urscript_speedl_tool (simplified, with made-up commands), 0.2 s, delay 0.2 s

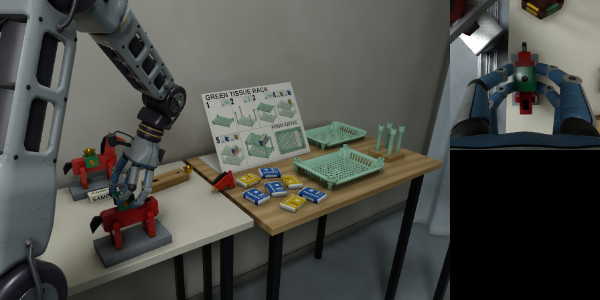R -236 411 713, -39 88 -26, -57 -1 82, 31, tips 19 -24 146, 18 24 146, -18 24 146, -18 -24 146. Camera 554, 0 38 93, 100 0 0

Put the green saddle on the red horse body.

speedl(in_tool([-0.024, 0.000, 0.041, 0.00, 0.00, 0.00]), a=5)
rq_move(222)
set_thumb([0.000, 0.000, 0.000])
set_index([0.000, 0.000, 0.000])
set_middle([0.000, 0.000, 0.000])
set_ring([0.000, 0.000, 0.000])
